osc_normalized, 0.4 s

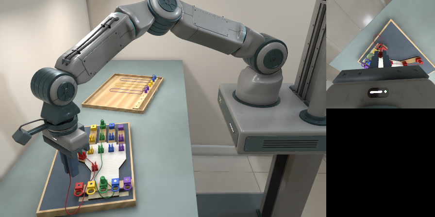R 620 354 125, 2 0 -100, 81 -59 2, 11. Base. Camera 389 839 569, 1 -87 -49, -100 0 -1

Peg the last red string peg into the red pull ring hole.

[0.009, -0.081, -0.134, -0.005, 0.015, 0.001, 0.99, 0.000, 0.000, 0.000]
